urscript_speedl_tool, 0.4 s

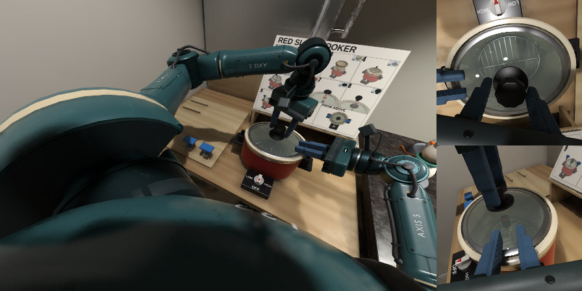R 266 351 306, -69 33 64, 68 0 73, 21. L 201 318 353, 0 100 1, -60 -1 80, 48. Base. Head 50 49. Camera 506, 0 75 66, 100 0 0

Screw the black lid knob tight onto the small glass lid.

speedl(in_tool([0.000, 0.000, 0.000, 0.00, 0.00, 0.00]), a=5) # right
rq_move(208) # right
speedl(in_tool([0.000, 0.001, 0.000, 0.00, 0.01, -1.93]), a=5) # left
rq_move(144) # left
set_base([0.000, 0.000, 0.000])
set_head([0.00, 0.00])
